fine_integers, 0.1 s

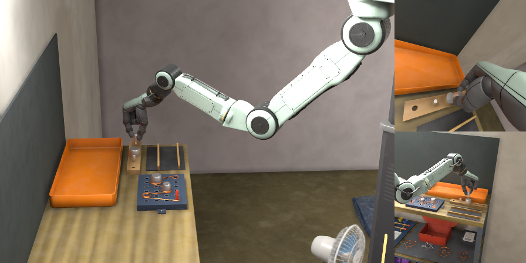R 772 257 98, 5 1 -100, 99 15 5, 4, tips 20 40 149, 21 73 150, 9 52 78, -13 50 70. Base. Camera -828 1515 915, 67 -65 -37, -70 -72 0
77158,25678,9842,20337,23546,640,365,1962,4007,14857,2109,7316,14964,851,5248,7766,-1334,4976,6994,0,0,0

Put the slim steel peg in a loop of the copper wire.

72808,28596,9881,20359,23585,539,0,2062,5027,14594,2292,6389,14711,850,5344,7650,-1333,5063,6760,1,0,-2
